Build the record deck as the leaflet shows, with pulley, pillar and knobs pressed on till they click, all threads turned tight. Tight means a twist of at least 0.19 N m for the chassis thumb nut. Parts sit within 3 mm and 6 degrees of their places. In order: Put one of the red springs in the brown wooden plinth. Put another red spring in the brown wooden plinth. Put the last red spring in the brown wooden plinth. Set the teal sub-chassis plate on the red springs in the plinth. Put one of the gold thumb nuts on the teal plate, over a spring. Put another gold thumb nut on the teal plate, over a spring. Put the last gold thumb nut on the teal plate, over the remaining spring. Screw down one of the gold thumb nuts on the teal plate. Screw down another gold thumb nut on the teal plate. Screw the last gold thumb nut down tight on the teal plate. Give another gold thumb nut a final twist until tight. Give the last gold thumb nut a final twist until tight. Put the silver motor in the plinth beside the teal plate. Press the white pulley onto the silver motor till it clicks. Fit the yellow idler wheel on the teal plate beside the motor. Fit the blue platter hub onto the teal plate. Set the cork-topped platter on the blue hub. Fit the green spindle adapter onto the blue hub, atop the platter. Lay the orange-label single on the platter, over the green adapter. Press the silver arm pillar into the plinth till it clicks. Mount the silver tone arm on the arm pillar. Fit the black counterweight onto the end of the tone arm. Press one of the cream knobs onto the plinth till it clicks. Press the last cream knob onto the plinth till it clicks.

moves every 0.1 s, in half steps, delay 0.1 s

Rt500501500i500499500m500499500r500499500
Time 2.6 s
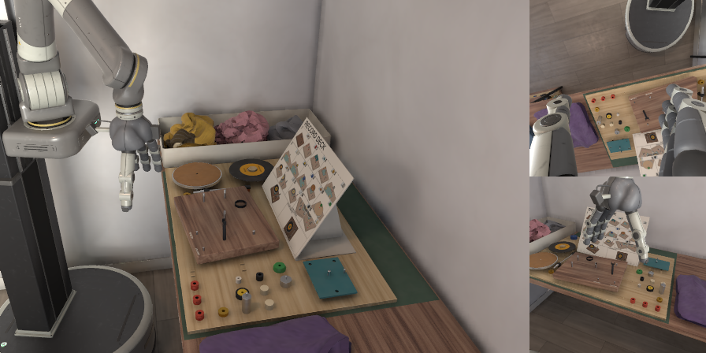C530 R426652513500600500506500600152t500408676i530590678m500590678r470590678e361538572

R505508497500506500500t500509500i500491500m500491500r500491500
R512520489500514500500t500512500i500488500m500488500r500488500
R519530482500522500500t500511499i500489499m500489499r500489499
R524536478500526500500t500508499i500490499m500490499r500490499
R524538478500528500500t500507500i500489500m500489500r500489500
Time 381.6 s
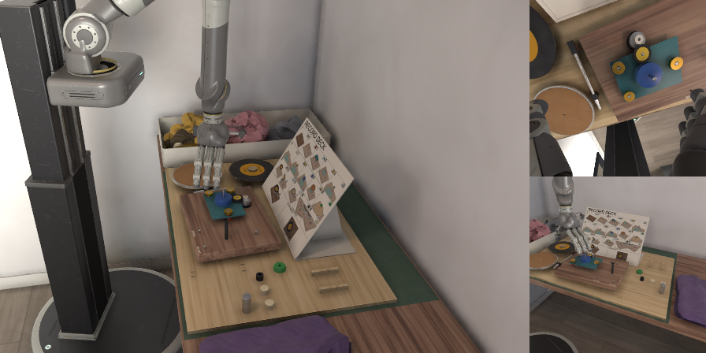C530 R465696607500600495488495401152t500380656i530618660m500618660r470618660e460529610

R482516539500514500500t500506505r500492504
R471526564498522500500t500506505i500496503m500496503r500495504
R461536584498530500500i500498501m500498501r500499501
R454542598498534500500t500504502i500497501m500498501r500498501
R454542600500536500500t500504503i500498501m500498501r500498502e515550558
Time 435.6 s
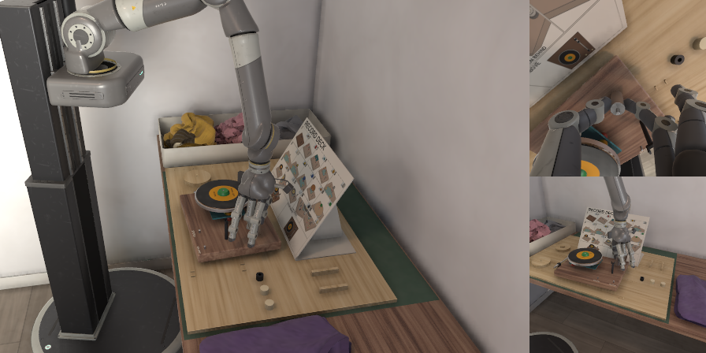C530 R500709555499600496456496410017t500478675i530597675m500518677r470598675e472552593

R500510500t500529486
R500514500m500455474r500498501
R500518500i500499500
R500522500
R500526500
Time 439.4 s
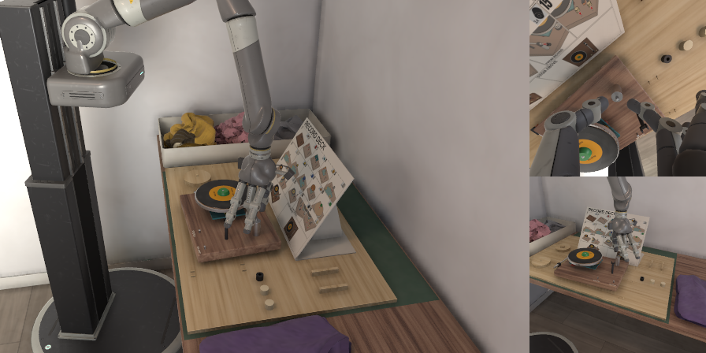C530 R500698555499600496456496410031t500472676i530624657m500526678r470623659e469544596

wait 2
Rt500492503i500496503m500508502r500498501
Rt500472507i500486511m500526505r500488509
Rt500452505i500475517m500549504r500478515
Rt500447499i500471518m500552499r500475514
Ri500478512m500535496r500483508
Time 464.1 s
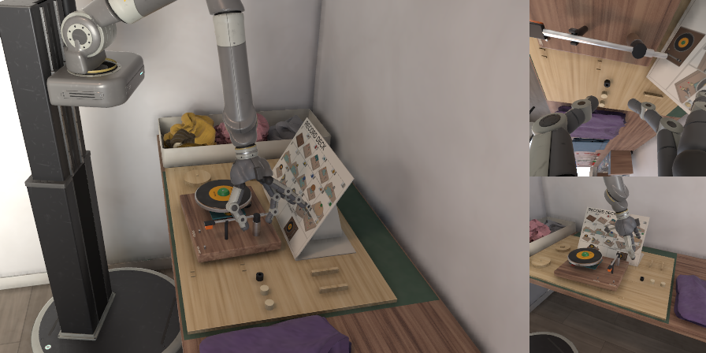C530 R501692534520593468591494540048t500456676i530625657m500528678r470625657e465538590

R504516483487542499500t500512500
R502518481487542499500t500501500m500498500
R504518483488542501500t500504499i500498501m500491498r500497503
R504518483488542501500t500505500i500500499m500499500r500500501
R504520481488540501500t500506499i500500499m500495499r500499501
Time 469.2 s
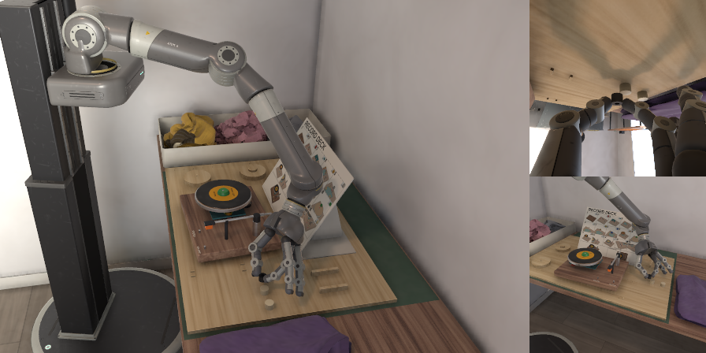C530 R506718506460577449576496435015t500478675i530603672m500517678r470602673e476605594

Ri500495503
Rr500498500
R500500500
hold
R500500500
hold
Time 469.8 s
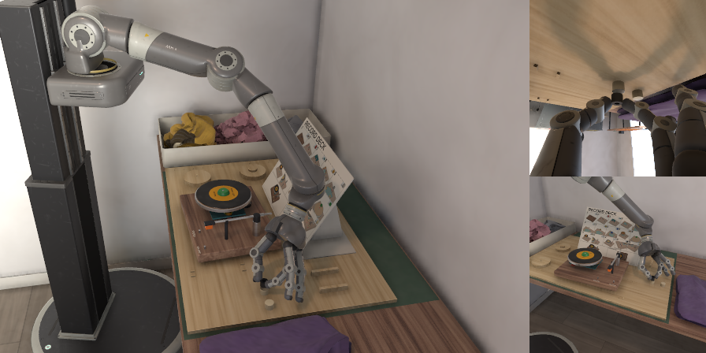C530 R507719504460577449576496435015t500478676i530598675m500517678r470598674e475606592

hold
R502502500
R503506497
R502508498
R502506500
R500504500
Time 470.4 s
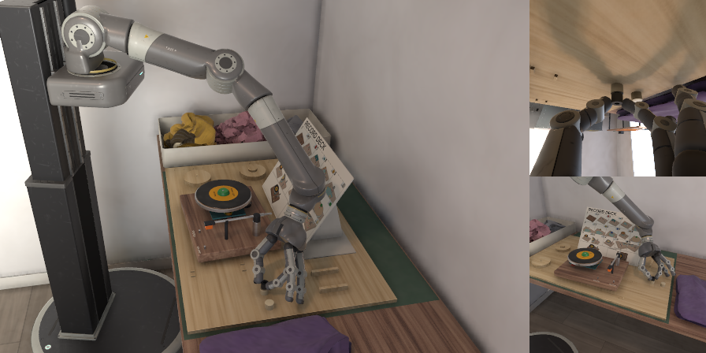C530 R507720504460576449576496435015t500478676i530598675m500517678r470598674e475608591

R500504500
hold
hold
Rt500504499m500495499
Rt500501500m500498500
Rt500499500m500501500
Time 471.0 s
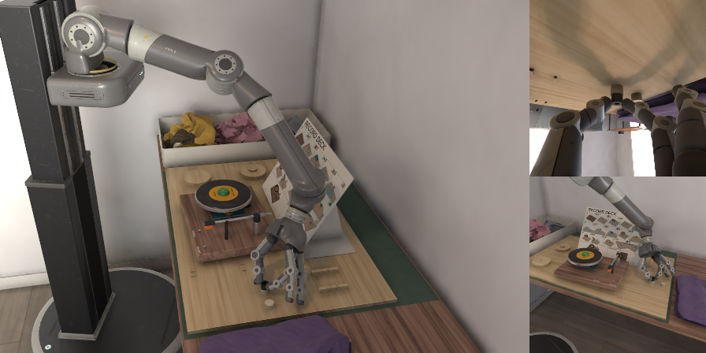C530 R507720504460576449576496435016t500478676i530598675m500517678r470598674e475608591

Rt500498500m500502500
Rt500496500m500503500
Rt500495500m500504500
Rt500497500i500505497m500505500r500505498
Ri500515491r500515491
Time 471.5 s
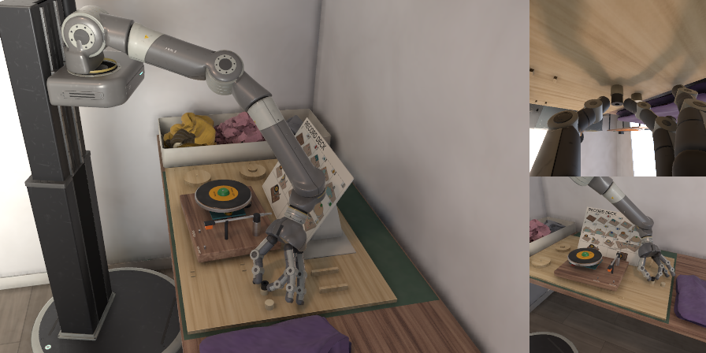C530 R507720504461577449576496435025t500473676i530599675m500522678r470599674e475608591

Ri500516490r500519488
Ri500516489r500519488
Ri500513490m500501500r500513491
Ri500510492r500507494
Rr500503497
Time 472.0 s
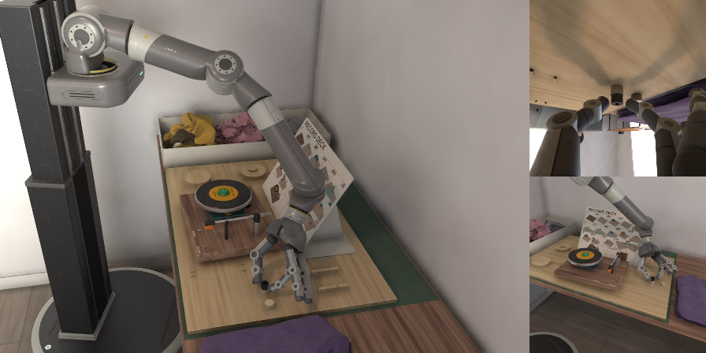C530 R507720504461577449576496435028t500473676i530620661m500524678r470622660e475608591

Ri500503497r500503498
Ri500502498
R500502500
R498504500
R498506500
R498506502
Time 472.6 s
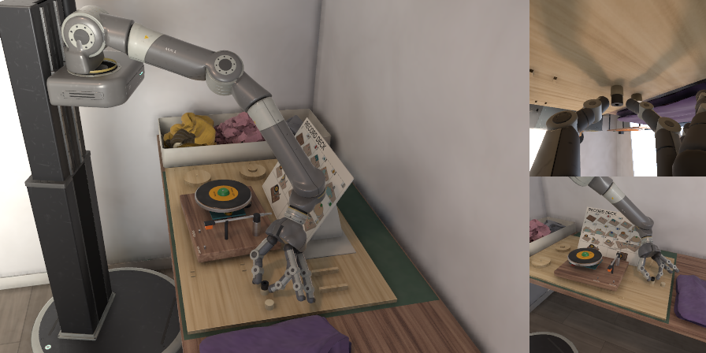C530 R507721504460576449576496435028t500473676i530624657m500524678r470625657e474609591

R498504502
R500504500500500502500
R500502500
hold
hold
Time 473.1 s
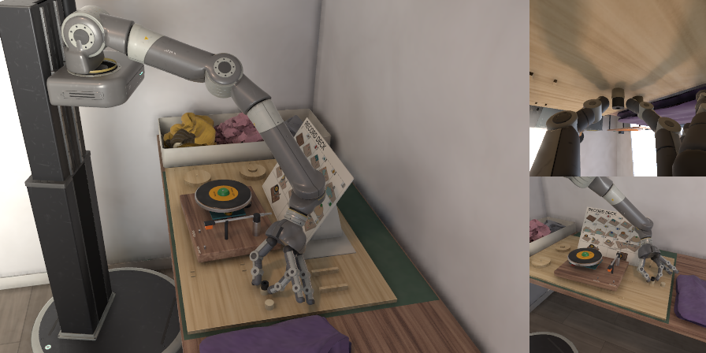C530 R507722504460576449576497435028t500473676i530624657m500525678r470625657e474610590

hold
hold
Rt500505500m500496500
Rt500506500m500495500
Rm500495500
Rt500506500m500495500
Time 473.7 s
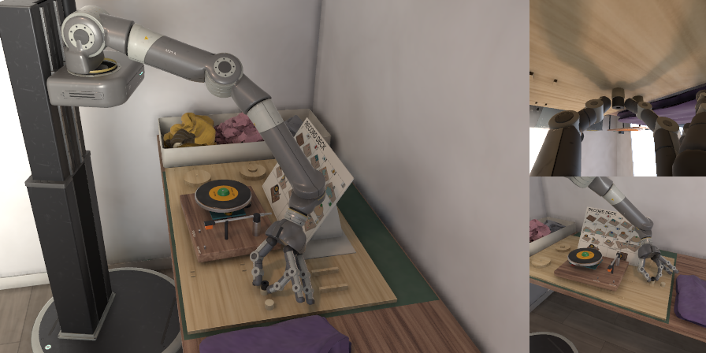C530 R507722504460576449576497435019t500478676i530624657m500520678r470625657e474610590

Rt500506500m500495500
Rt500502499m500498499
Rt500505498i500498502m500492497r500498502
Rt500509496i500494505m500485494r500494505
Rt500511495i500493506m500482492r500493506
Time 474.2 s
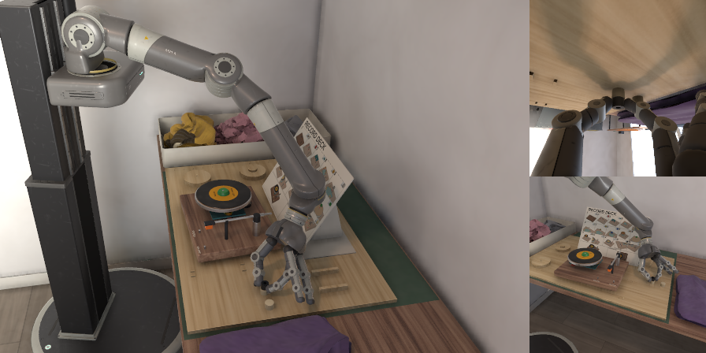C530 R507722504460576449576497435015t500480676i530623659m500518678r470623659e474610590

Ri500492506r500493506
Rt500512496i500492506m500482493r500492506
Ri500492506r500492506
Rt500512496i500492505r500492506
Ri500492505r500492505
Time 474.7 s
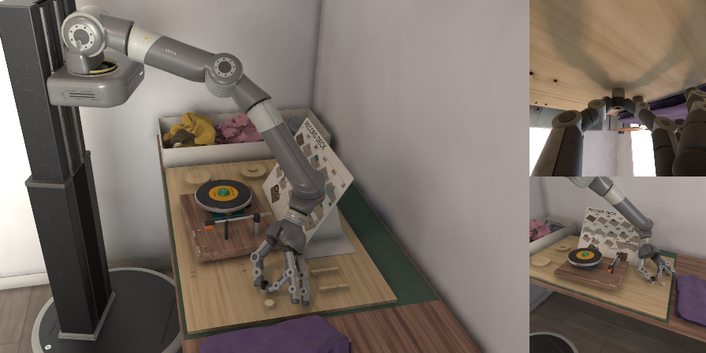C530 R507722504460576449576497435014t500481676i530611668m500518678r470612668e474610590

R500496500i500492505
R500480500i500492505r500497502
R500462502502502498500i500492504r500496502
R501450516510506492500i500492504r500496502
R503446532521512483500i500494503r500497501
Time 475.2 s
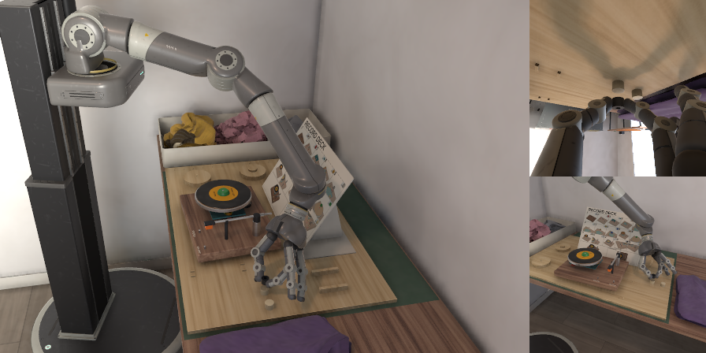C530 R507715506461579453574497433014t500481676i530599674m500518678r470603673e476601593

R504444546531518473500i500496502r500497501e510384508
R502446557539522465500r500496502e502382508
R502448565542526458500r500495502e494380493
R502452565541526454500r500495502e483372467
R502458565541526452500
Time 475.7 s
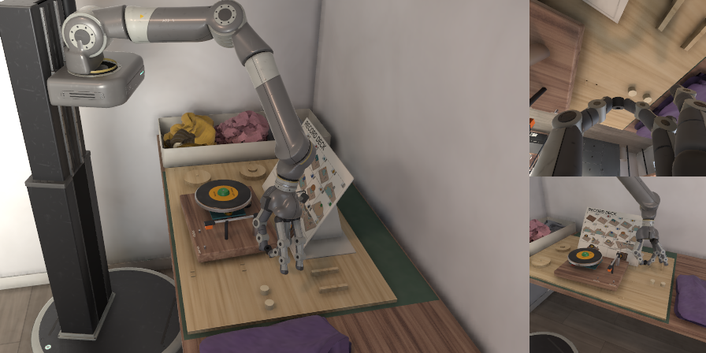C530 R508702522487598489559498419014t500481676i530595676m500518678r470597675e476568591

R502462567539524453500
R502468563533522454500
R501474559529520457500
R501482553526518460500
R502488547522516460500e434466394
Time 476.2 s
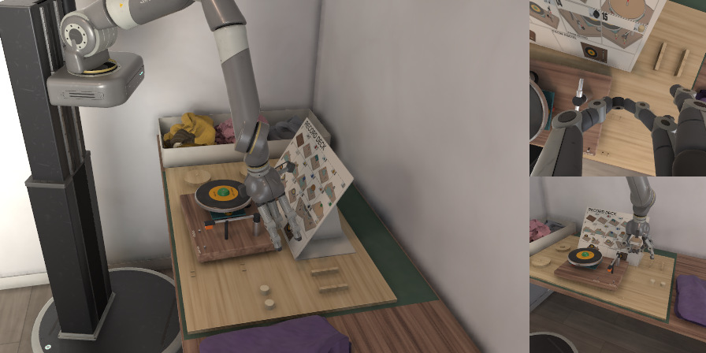C530 R510694539525596514543502410014t500481676i530595676m500518678r470595676e464545572

R502492545521514463500
R500494547519514465500
R500504547517514464500e484524456
R502514545516514462500e509544476
R503524540513514464500e512560471
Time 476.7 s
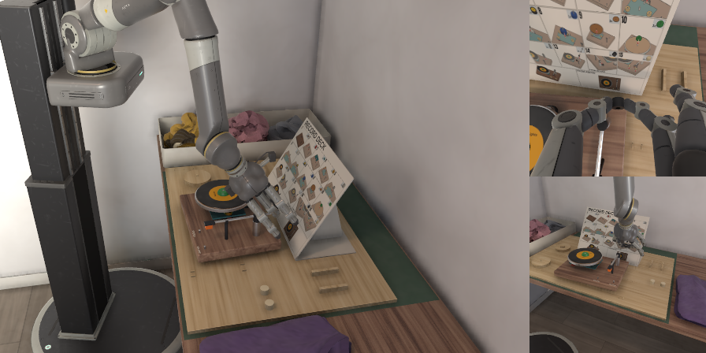C530 R511693552557579523532504405014t500481676i530595676m500518678r470595676e452541552

R502536530508512472500
R500540518506508480500
R500532508
R500520502501502496500
R500508500
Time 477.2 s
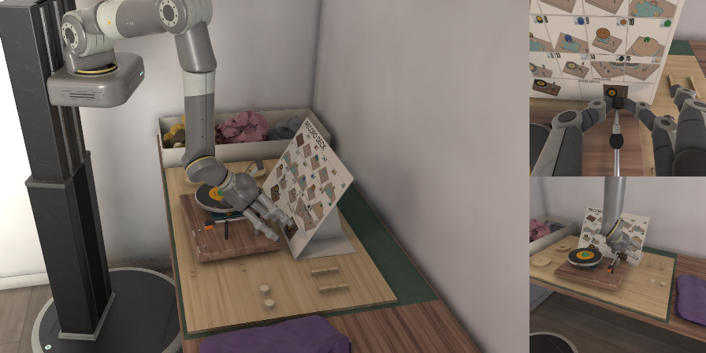C530 R512701558572565522526504404014t500481676i530595676m500518678r470595676e455556546

R498504500
hold
hold
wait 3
R499504504500498500500
R499508506500498498500
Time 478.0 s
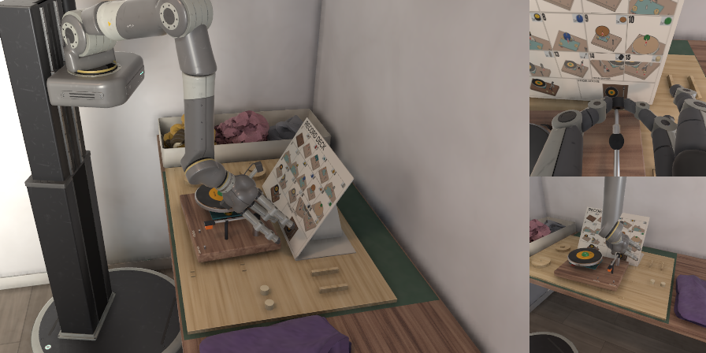C530 R511702558573565522526504403014t500481676i530595676m500518678r470595676e456558546

hold
hold
hold
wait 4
R498502500
R498502498500498500500
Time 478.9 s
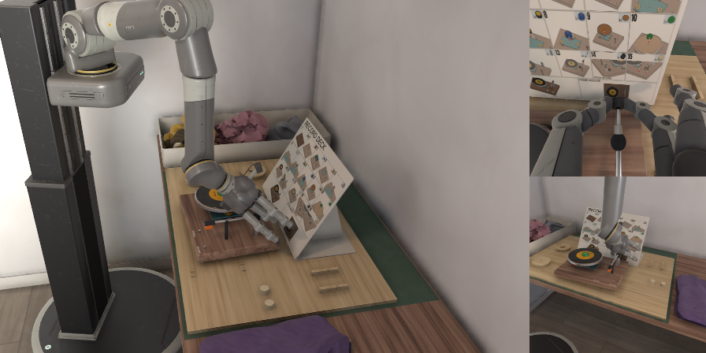C530 R511703559573564523527504404014t500481676i530595676m500518678r470595676e456559545

R498500498
R496500499
hold
R498500500
R498500500
R496500499
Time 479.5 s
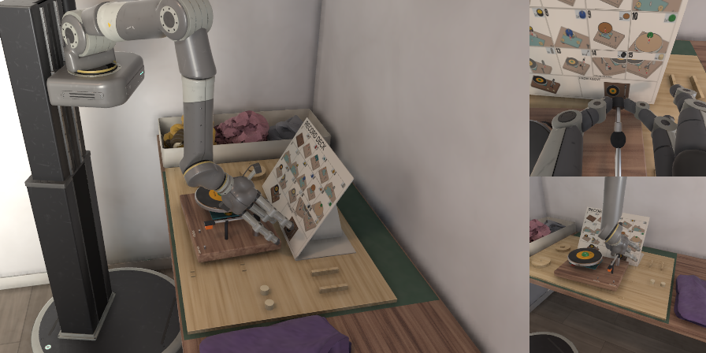C530 R511703558573564523527504404014t500481676i530595676m500518678r470595676e456560545

R496500499
hold
R498500500
hold
hold
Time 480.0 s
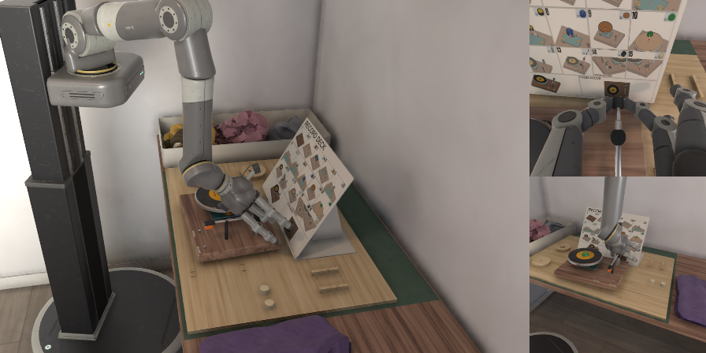C530 R510703558573564523527504404014t500481676i530595676m500518678r470595676e455560545

hold
hold
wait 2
R498498498
R495498497
R491498496
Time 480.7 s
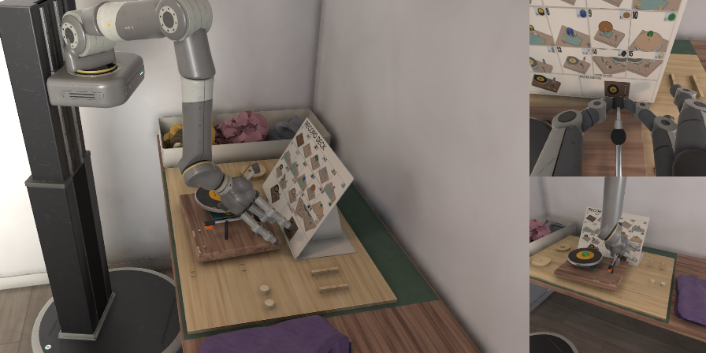C530 R509703558573564523527504404014t500481676i530595676m500518678r470595676e455560544

R489500496
R489500496
R489500496
R489498496
R489500496
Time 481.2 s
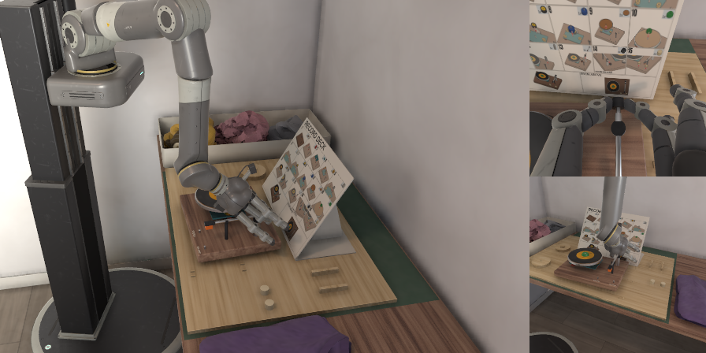C530 R507703557573564523527504404014t500481676i530595676m500518678r470595676e454560543

R491500498
R494500499
hold
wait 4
R498500498
hold
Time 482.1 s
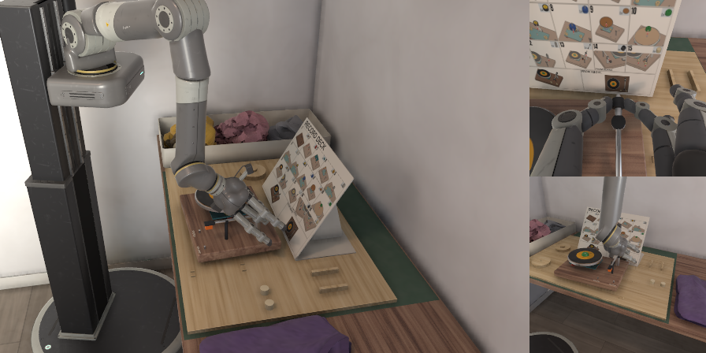C530 R505703557573564523527504404014t500481676i530595676m500518678r470595676e454559543

hold
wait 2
Rt500506498m500491497
Rt500499500m500499500
Rt500498500m500501500
Rt500497500m500503500
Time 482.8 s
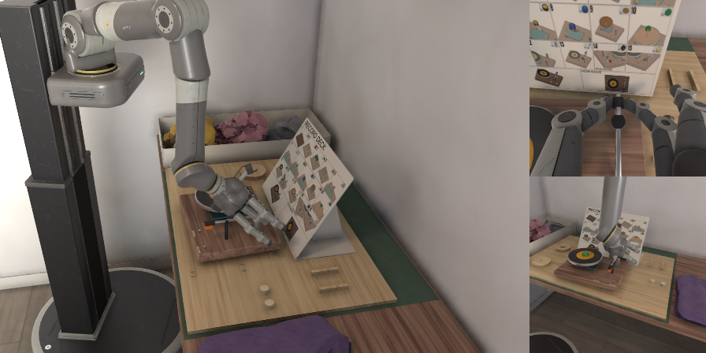C530 R505703557573564523527504404017t500479676i530595676m500519678r470595676e454560542

Rt500497500m500504500
Rt500493500i500508496m500507500r500508496
Ri500518490m500505500r500516491
Ri500520488r500517490
Ri500518488r500516490
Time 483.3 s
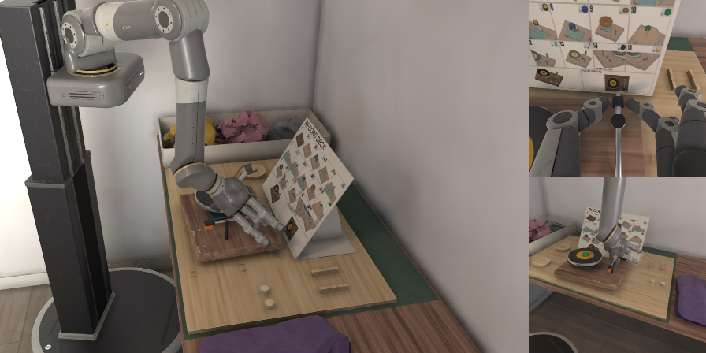C530 R505703556573564523527504404030t500472676i530610668m500526678r470608669e454559542

Ri500513490r500513491
Ri500509493r500511492
Ri500506495r500507494
hold
Rr500501499
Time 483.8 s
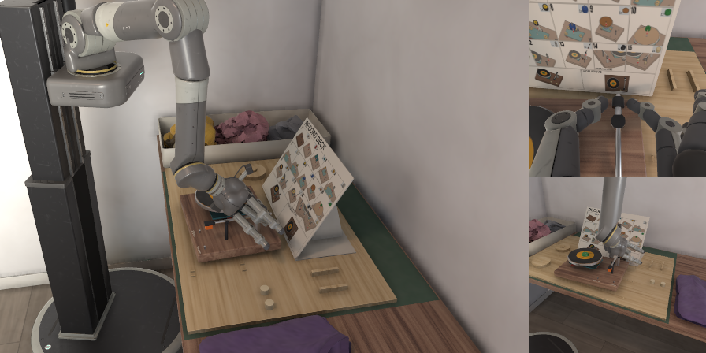C530 R505703557573564523527504404031t500472676i530624658m500526678r470622660e454559542

R500488500r500504496
R500470500
R499458496498504502500r500504496e488454509
R498456490499512506500r500504496
R501462475499528513500
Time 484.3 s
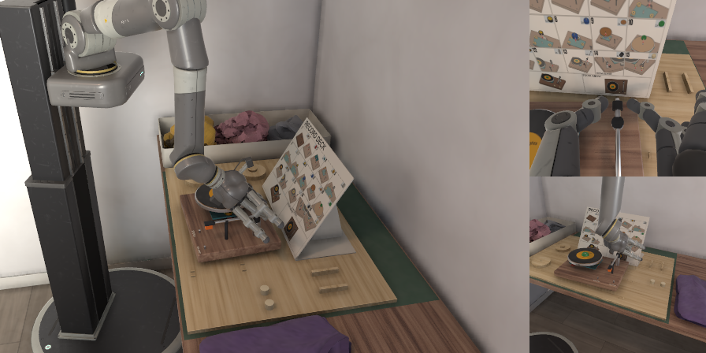C530 R505696556573565521525504403031t500472676i530624657m500526678r470622660e452554544

R503480458496546521500
R503496448498558527500
R504506442503564530500
R503514438505568532500
R504518436509570533500e540492588
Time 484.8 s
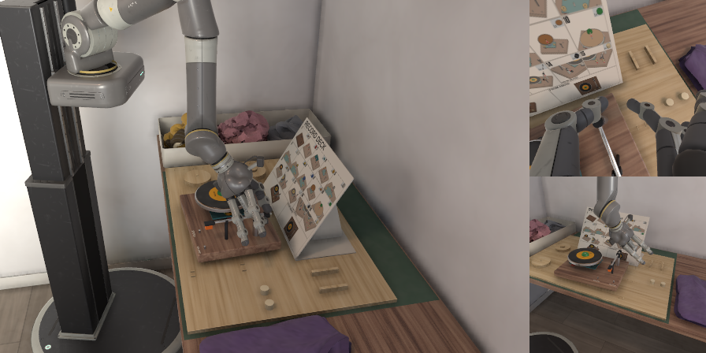C530 R505694542559580490476505403031t500471676i530624657m500526678r470622660e455541558

R507522437513570530500e542508581
R509524437514568528500e531520547
R504528436516566527500e514530497
R503532430520566524500e494536444
R503534432525566521500e476550401
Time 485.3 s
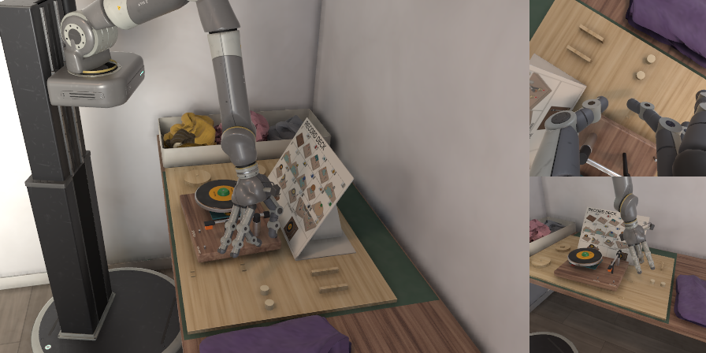C530 R505702523520595477419504442031t500471676i530624657m500526678r470622660e462545565

R505536427526568517500e459562376
R502536432525562513500e451574378
R499534441522552507500e451576396
R500532455519542504500e454570420
R499530466516532500500e464564440
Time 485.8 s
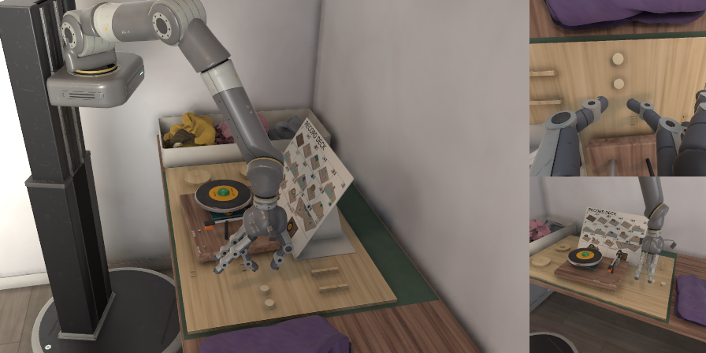C530 R506711507501600494400500493031t500471676i530624657m500526678r470622660e450564537

R499526476512524499500e470550457
R499520486506514499500e482536473
R501512494502506500500e489520486
R500506498e492512490
Re492508490
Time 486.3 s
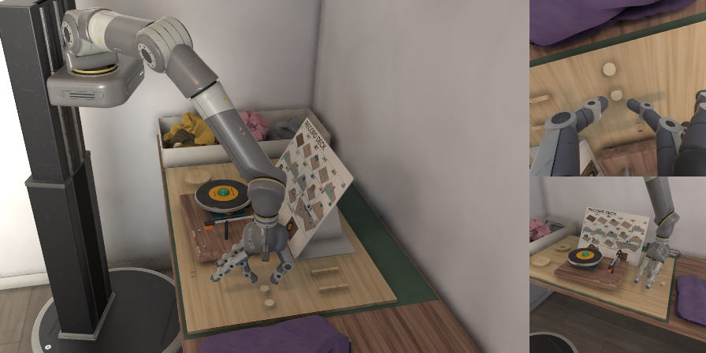C530 R505716503500600500400500506031t500471676i530624657m500526678r470622660e445573529

hold
hold
hold
R502512500e494518491
R504526499e489534486
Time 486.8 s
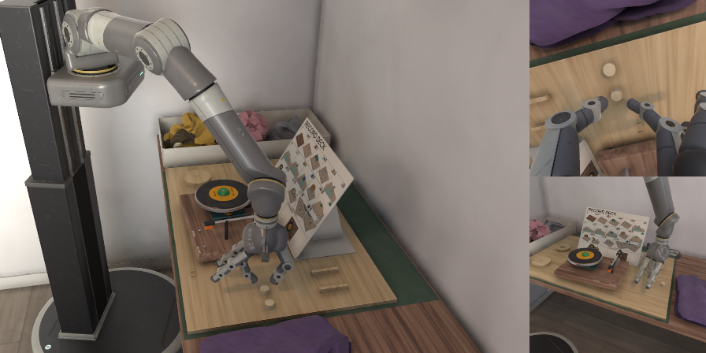C530 R506717503500600500400500506031t500471676i530624657m500526678r470622660e444575528

R502534500e489538488
R502530500e492536490
R500522502e490528490
R500514500
hold
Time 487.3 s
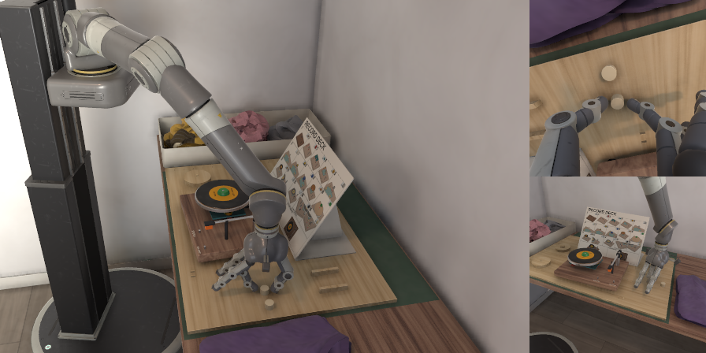C530 R506724503500600500400500506031t500471676i530624657m500526678r470622660e441583526

hold
hold
Rt500505500m500495500r500503497
Rt500506500
Rt500506500m500495500
Rt500506500m500494500
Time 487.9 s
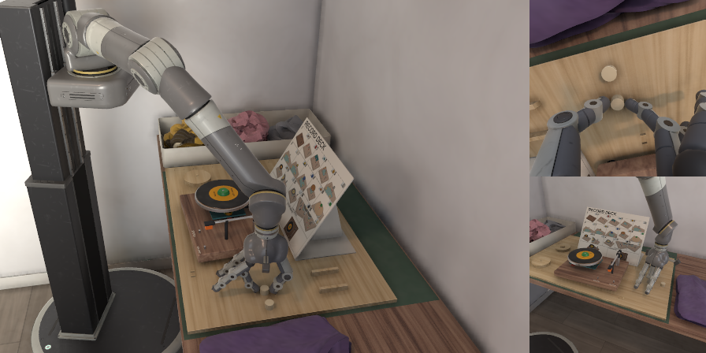C530 R506724503500600500400500506022t500476676i530624657m500522678r470621660e441583525

Rt500501500m500498500
Rt500505498i500499501m500493497r500503497
Rt500509496i500493506m500487494r500499501
Rt500512495m500482492r500495504
Ri500492506m500483493r500493506
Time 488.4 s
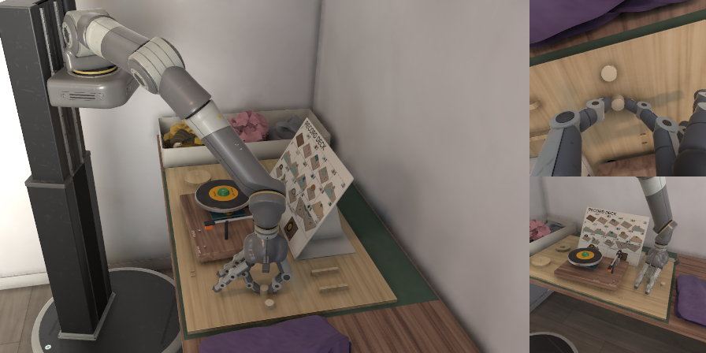C530 R506724503500600500400500506018t500478676i530620661m500520678r470619662e441583525

Rt500511496i500492506m500482494r500492506e492506493
Ri500492506r500493505
Ri500492505r500495503
Ri500492505e492508492
Ri500492505r500501499
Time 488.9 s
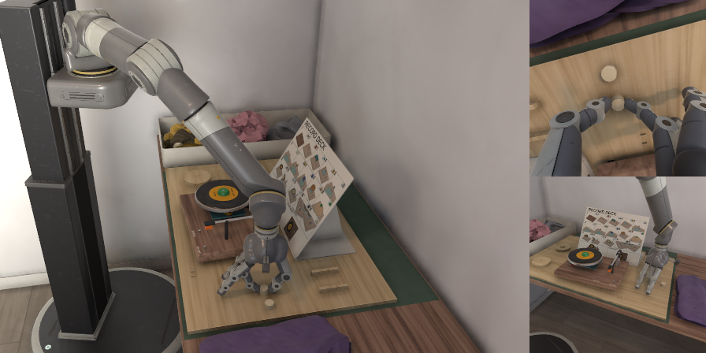C530 R506724503500600500400500506018t500479676i530608669m500520678r470604672e439585524

R500498500i500492505m500482493
R498482500i500492505
R497464503
R481454514500502500500
R460456531
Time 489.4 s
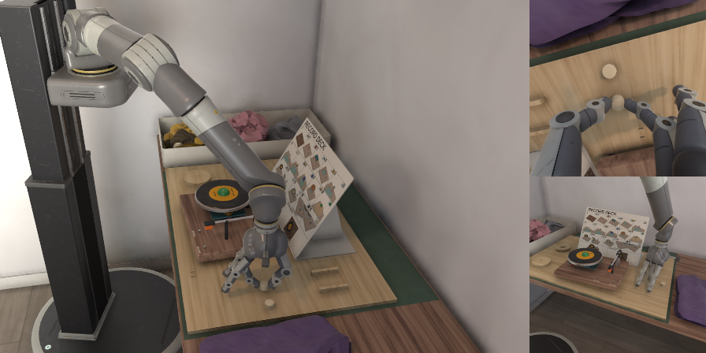C530 R505719504501600500400501506018t500479676i530598675m500520678r470603673e438581523

R435460549500504500500
R414464566i500501499
R402468575502506500500
R398472578502506502500
R406482574500506502500i500498500
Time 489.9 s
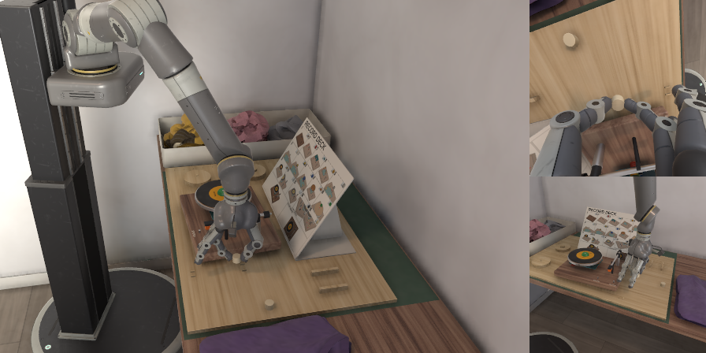C530 R484709520502600500401502511018t500479676i530598675m500520678r470603673e433557524

R416490567500504502500
R432498554502504502500i500497501
R445506541
R465512526500502502500
R485512514
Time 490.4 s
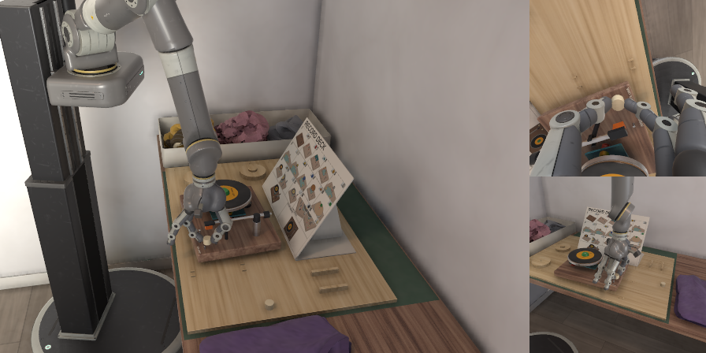C530 R464708535502600500401502514018t500479676i530595676m500520678r470603673e438543535

R495508505
R497506503
R498502500
hold
hold
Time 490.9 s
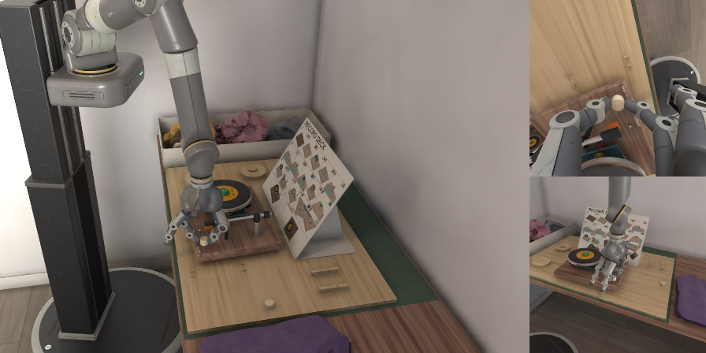C530 R463709536501600500401501515018t500479676i530595676m500520678r470603673e442544538

hold
hold
R500504500502500502500
R500510500509500502500
R501510496511500502500
R503508493508500498500
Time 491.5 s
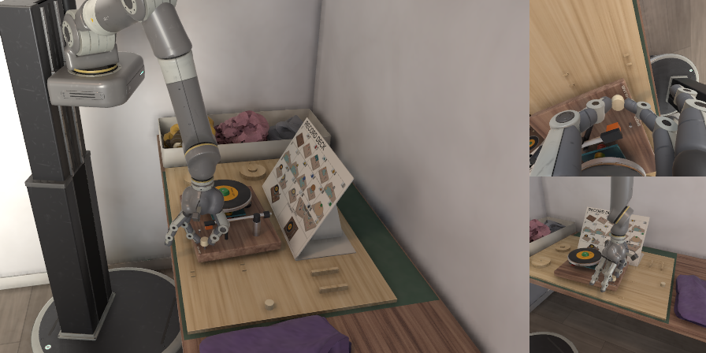C530 R463711536500600504401499515018t500479676i530595676m500520678r470603673e437546533

R502510500
R501512504
R500510502
R500510500
R500512500
